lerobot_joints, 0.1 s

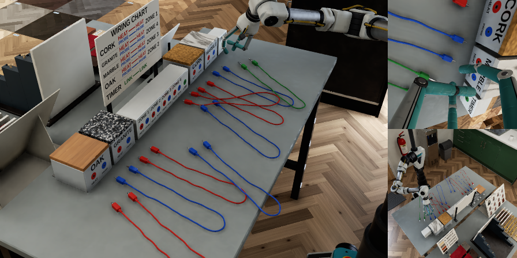R joints 62 57 -53 103 51 -92 65, 685 -440 96, 40 -22 -89, 78 -44 46, 39, tips 0 37 173, 17 10 199, -17 10 199. Torso joints 331. Base. Camera 284 1056 936, 27 -73 -62, -94 -35 0
{"j1.pos": 62.0, "j2.pos": 57.2, "j3.pos": -53.2, "j4.pos": 102.7, "j5.pos": 50.7, "j6.pos": -92.1, "j7.pos": 64.7, "grip.pos": 22, "thumb_x.pos": 0.0, "thumb_y.pos": 37.1, "thumb_z.pos": 173.0, "index_x.pos": 17.3, "index_y.pos": 9.8, "index_z.pos": 199.2, "middle_x.pos": -17.4, "middle_y.pos": 10.4, "middle_z.pos": 199.2, "t1.pos": 331.4, "forward.pos": 0.0, "left.pos": 0.0, "turn_left.pos": 0.0}

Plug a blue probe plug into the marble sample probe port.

{"j1.pos": 61.4, "j2.pos": 57.3, "j3.pos": -53.3, "j4.pos": 102.8, "j5.pos": 50.4, "j6.pos": -91.5, "j7.pos": 64.9, "grip.pos": 22, "thumb_x.pos": 0.0, "thumb_y.pos": 37.3, "thumb_z.pos": 172.2, "index_x.pos": 17.3, "index_y.pos": 9.8, "index_z.pos": 199.1, "middle_x.pos": -17.4, "middle_y.pos": 10.4, "middle_z.pos": 199.1, "t1.pos": 331.4, "forward.pos": -0.3, "left.pos": 0.0, "turn_left.pos": 0.0}
